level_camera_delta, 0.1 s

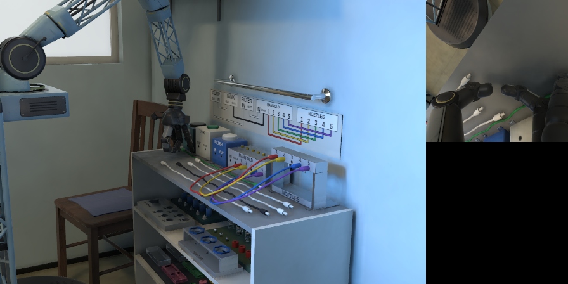R -164 459 1946, -7 98 -18, 37 20 91, 14, tips 0 -20 158, 30 122 159, 0 18 160, -30 125 157. Camera 491, 0 21 98, 100 0 0

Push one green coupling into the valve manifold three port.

R499506499500500500499t500500500i500503497m500500500r500500500
